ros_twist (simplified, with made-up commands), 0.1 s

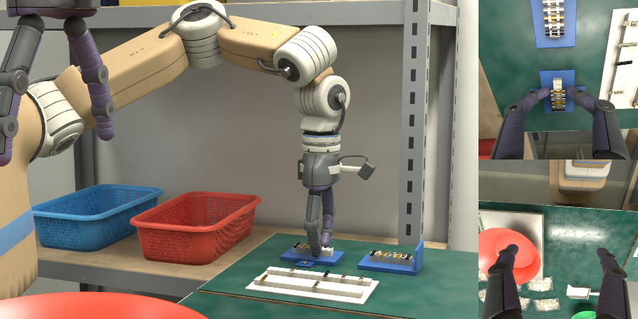R 379 -153 275, 0 0 -100, 0 100 0, 126, tips 0 -74 146, 0 74 147. L 440 454 27, 0 0 -100, -3 -100 0, 27, tips 0 21 147, 0 -22 147. Base. Camera 741 -669 355, -36 92 -16, 93 36 -1

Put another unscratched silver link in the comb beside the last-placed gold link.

right_twist: {linear: {x: 0.000, y: 0.000, z: 0.000}, angular: {x: 0.00, y: 0.00, z: 0.00}}
right_gripper: {position: 0.126}
right_thumb: {thumb_x: 0.000, thumb_y: 0.000, thumb_z: 0.000}
right_index: {index_x: 0.000, index_y: 0.000, index_z: 0.000}
left_twist: {linear: {x: 0.000, y: 0.000, z: 0.000}, angular: {x: 0.00, y: 0.00, z: 0.00}}
left_gripper: {position: 0.029}
left_thumb: {thumb_x: 0.000, thumb_y: 0.000, thumb_z: 0.000}
left_index: {index_x: 0.000, index_y: 0.000, index_z: 0.000}
cmd_vel: {linear: {x: 0.000, y: 0.000}, angular: {z: 0.00}}
